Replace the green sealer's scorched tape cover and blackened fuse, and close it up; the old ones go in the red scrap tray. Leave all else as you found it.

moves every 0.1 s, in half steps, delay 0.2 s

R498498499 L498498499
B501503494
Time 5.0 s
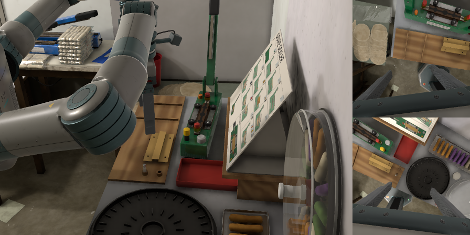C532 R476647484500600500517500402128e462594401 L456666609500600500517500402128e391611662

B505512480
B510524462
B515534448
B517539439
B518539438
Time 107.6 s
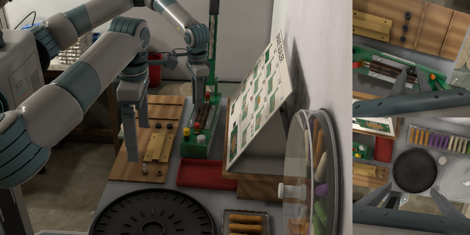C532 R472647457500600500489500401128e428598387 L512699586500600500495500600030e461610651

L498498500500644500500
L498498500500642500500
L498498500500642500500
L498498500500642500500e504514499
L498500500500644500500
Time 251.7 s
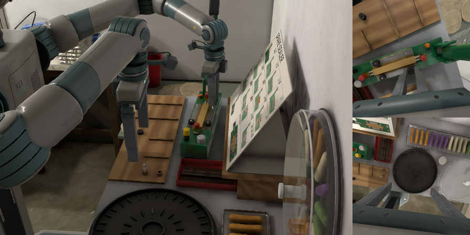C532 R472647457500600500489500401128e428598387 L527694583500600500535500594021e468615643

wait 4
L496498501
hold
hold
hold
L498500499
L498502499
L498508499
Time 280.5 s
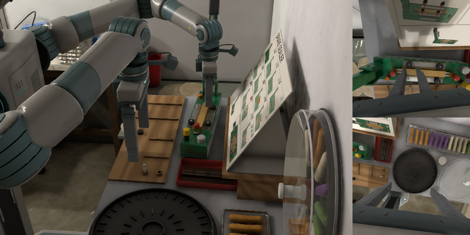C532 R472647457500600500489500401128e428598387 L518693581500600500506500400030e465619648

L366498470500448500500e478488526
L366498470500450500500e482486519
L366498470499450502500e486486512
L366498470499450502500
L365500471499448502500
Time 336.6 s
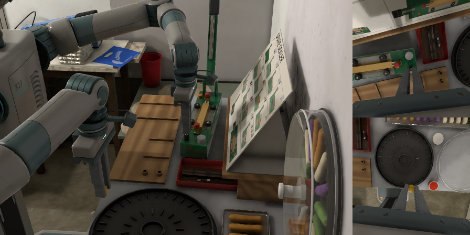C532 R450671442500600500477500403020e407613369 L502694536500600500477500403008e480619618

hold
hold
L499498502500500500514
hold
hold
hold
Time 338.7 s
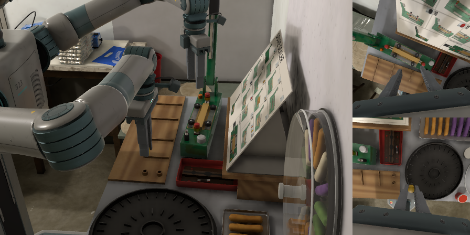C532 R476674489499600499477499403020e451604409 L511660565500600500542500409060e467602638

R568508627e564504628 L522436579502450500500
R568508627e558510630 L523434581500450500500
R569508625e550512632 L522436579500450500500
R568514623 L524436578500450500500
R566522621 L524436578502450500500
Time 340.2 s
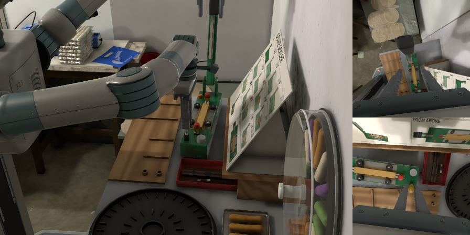C532 R502688537500600500477500403020e471613457 L526623614500600499597500477060e452583646

hold
hold
L495498497
hold
hold
R497498497
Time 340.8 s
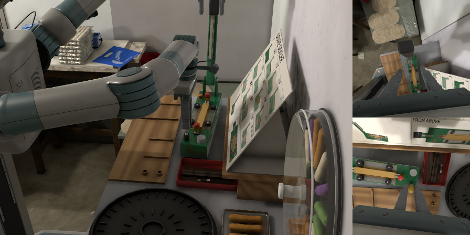C532 R502688537500600500477500403020e471613457 L526623614500600500597500477060e452583645

R499498494
hold
hold
hold
hold
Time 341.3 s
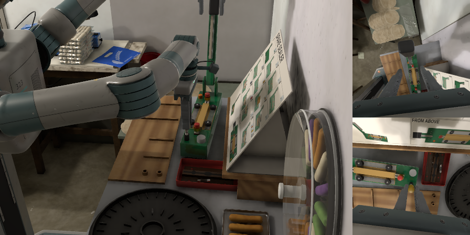C532 R502688536500600500477500403020e471613457 L526623614500600500597500477060e452583645

R496502499
R496506499
R496512499
R496518499
R498522499
R498524499
R498522499
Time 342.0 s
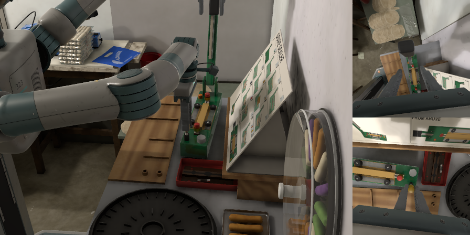C532 R502691536500600500477500403020e471615457 L526623614500600500597500477060e452583645

R498520499
R498518499
R498520499
R498526499
R498530499
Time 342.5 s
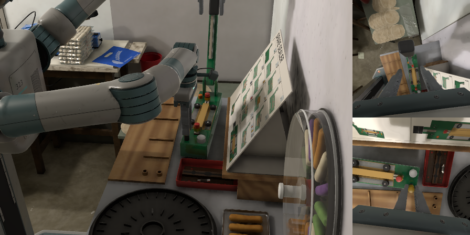C532 R502694536501600500477500403020e472616457 L526622614500600500597500477060e452583645

R498532499
hold
hold
R497522497
R497512497
R497504497
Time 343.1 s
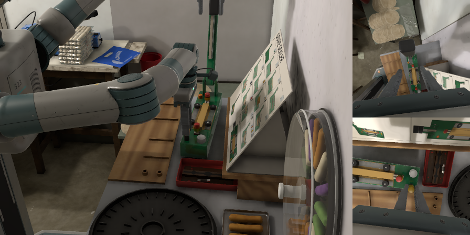C532 R502694536501600500477500403020e472617457 L526622614500600500597500477060e452583645

R497496497
hold
hold
hold
hold
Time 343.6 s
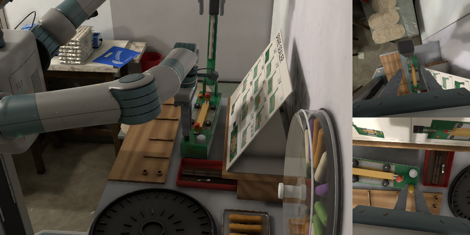C532 R502694536500600500477500403020e472617457 L527623614500600500597500477060e452583645

R498498499500500500511
hold
hold
hold
R498494499
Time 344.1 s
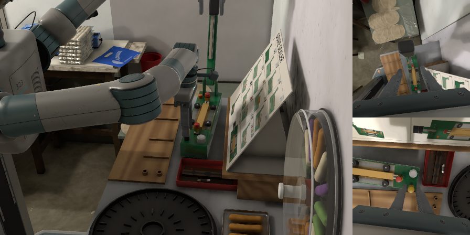C532 R502694536500600500477500403031e472616457 L526622614500600500597500477060e452583645

R495466497
R488432493
R462414479
R432418461500500500539e479440452
R406434446
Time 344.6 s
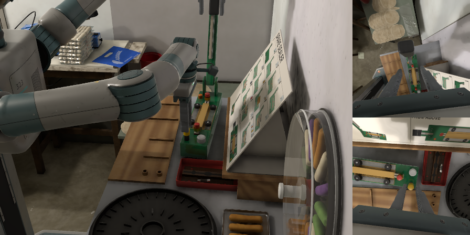C532 R500686535500600500477500403031e471612455 L526623614500600500597500477060e452583645

R389450435 L498498500
R379460432 L503496520
R377466430 L509496543
R377466432 L512494563
R379466432e463466429 L514494573
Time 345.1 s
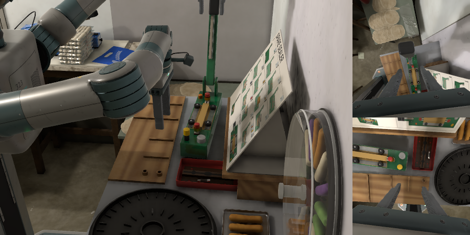C532 R479675523501600500477501403070e465601439 L527622617500600500597500477060e452583646

R387468436 L514492573
R399472443 L512492565
R430482460 L507494544
L503496522
hold
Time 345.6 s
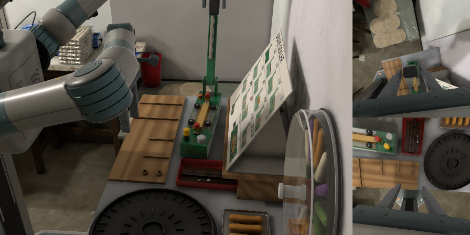C532 R457669511501600500477500403070e458595427 L530621631500600499597500477060e452585647

hold
hold
hold
hold
hold
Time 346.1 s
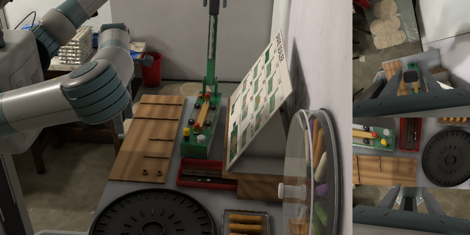C532 R456669510500600500477500403070e457594426 L531621632500600500597500477060e452585646

L495496495
hold
hold
hold
L497498497500500500497
L497498497500500500496
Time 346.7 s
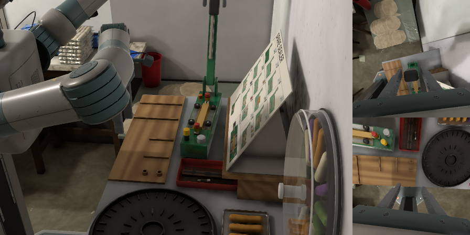C532 R456669510500600500477500403070e457595426 L530621632500600500597500477060e452585647

hold
L497496497500500500497
hold
L495496497500500500497
L495498497
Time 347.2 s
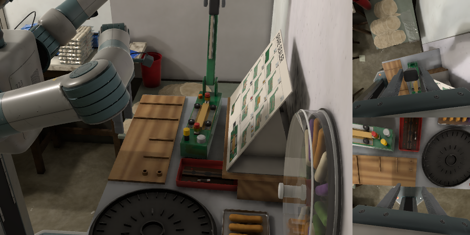C532 R456669510500600500477500403070e457595426 L530621631500600500597500477053e452585646

L497498497500500500497
hold
L498498499500500500497
hold
L496498499500500500497
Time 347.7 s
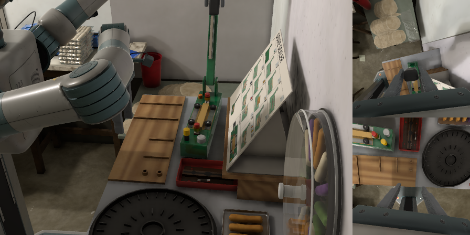C532 R456669510500600500477500403070e457595426 L530621631500600500597500477044e452585646

hold
L497498497500500500497
L497496497
L497496497500500500497
hold
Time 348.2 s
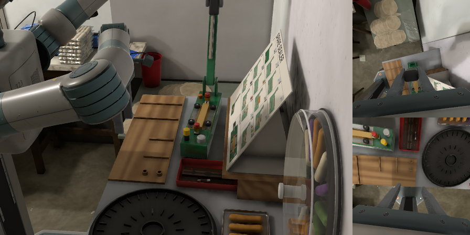C532 R456669510500600500477500403070e457595426 L530621631500600500597500477038e452585646

L495496497502500500497
hold
hold
L496498499500500500509
L493494487
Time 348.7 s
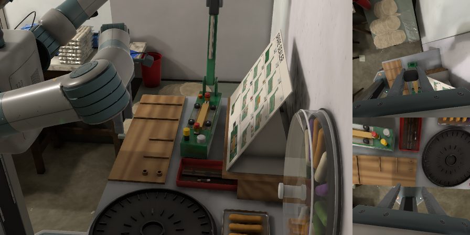C532 R456669510500600500477500403070e457595426 L530621631500600500597500477036e452585646

L490490469
L482486438e502482483
L475482409e498468476
L471486386e497464472
L467490370e502470468
L465500364e510480466
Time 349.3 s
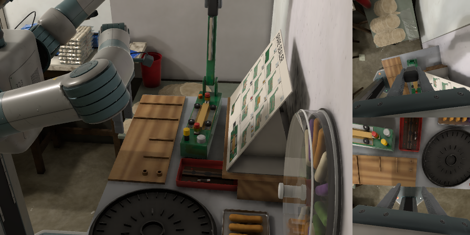C532 R456669510500600500477500403070e457594426 L528619619500600501597500477036e451580644

L465510362e514486465
L465520364e518490465
L466530366e521492462
L467542370
L468556376
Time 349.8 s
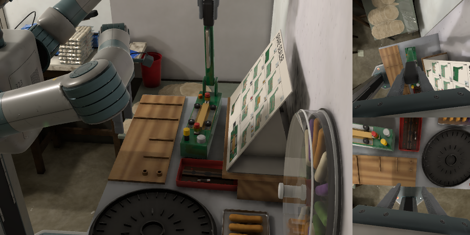C532 R456669510500600500477500403070e457594426 L521622592500600501597500477036e453576637

L470570384
L472582390
L474594399
L476602407
L479610417
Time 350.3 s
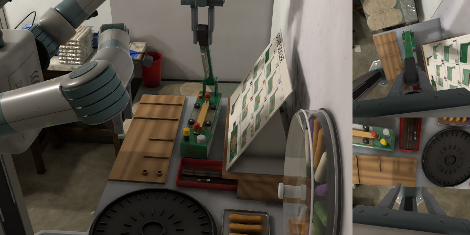C532 R456669510500600500477500403070e457594426 L515636567500600501597500477036e459578630

L481618426
L484622436
L486628446
L489632457e541554473
L492636467e538558478
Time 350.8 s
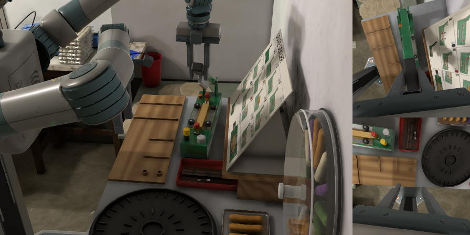C532 R456669510500600500477500403070e457594426 L512659551500600500597500477036e467585623

L493636479e536562480
L495634489e533566485
L498618499
L499596504
L499570504
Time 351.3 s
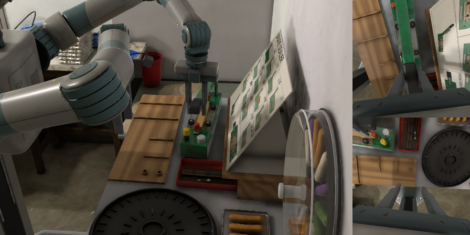C532 R456669510500600500477500403070e457595426 L510687545500600500597500477036e474597619

L500550506
L500532506
hold
hold
L499510504
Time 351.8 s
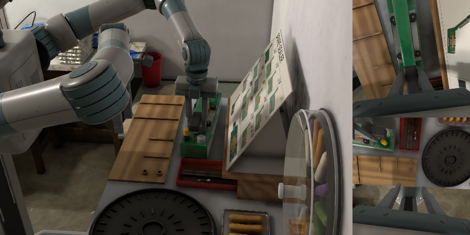C532 R456669510500600500477500403070e457594426 L510696545500600500597500477036e476602618

hold
hold
L499504504502500500510
hold
hold
hold
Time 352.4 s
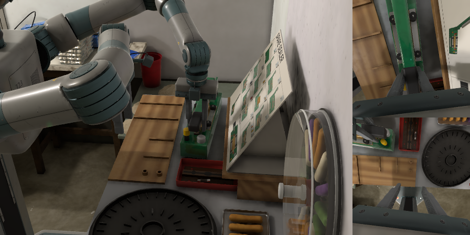C532 R456669510500600500477500403070e457595426 L510697545500600500597500477046e476603618

L500488500
L500458500
L498424500
L495392503e478448510
L485380514500500500524e470440518
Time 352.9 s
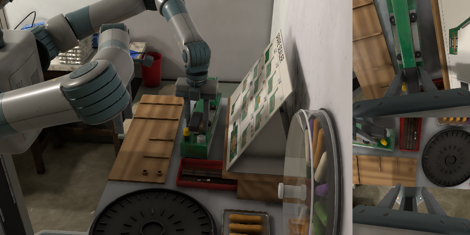C532 R456669510500600500477500403070e457594426 L510695545500600500597500477046e475600619

L461394541e458444548
L437422570e447460577
L418450593e439476602
L411466603e435488607
L407472606e429496611
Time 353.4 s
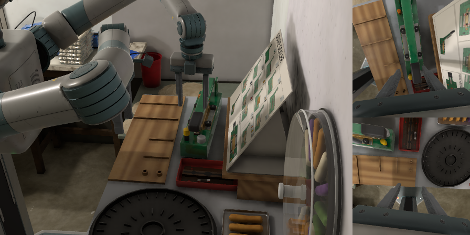C532 R456669510500600500477500403070e457595426 L504674552500600500597500477070e466590630

L407476606e423502610
L407476606e419510610
L407478604e415516604
L413478596e417522597
L424482581e429524578
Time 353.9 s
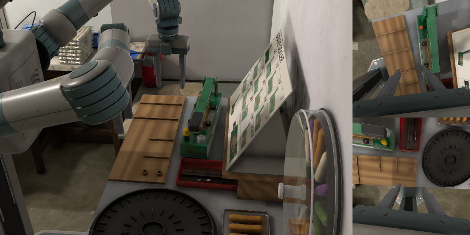C532 R456669510500600500477500403070e457595426 L486669574501600500597499477070e449590654

L450488554e453518549
hold
hold
hold
hold
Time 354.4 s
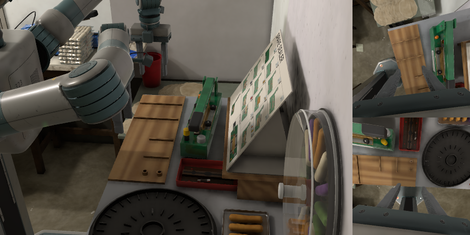C532 R456669511500600500477500403070e457595426 L474666588500600500597500477070e439593665

L498498499500500500500
hold
L498498499
L498498500
hold
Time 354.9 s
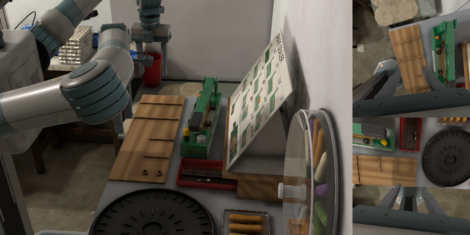C532 R456669511500600500477500403070e457595426 L474666588500600500597500477070e439593665

hold
hold
hold
hold
hold
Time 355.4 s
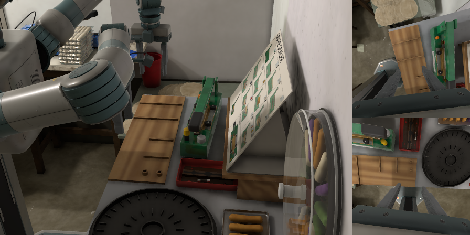C532 R456669510500600500477500403070e457595426 L474666588500600500597500477070e438593665

hold
hold
hold
hold
hold
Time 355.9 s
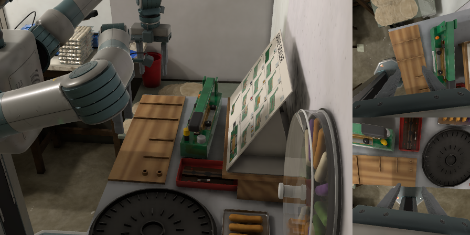C532 R456669510500600500477500403070e457595426 L474666588500600500597500477070e438593665

done
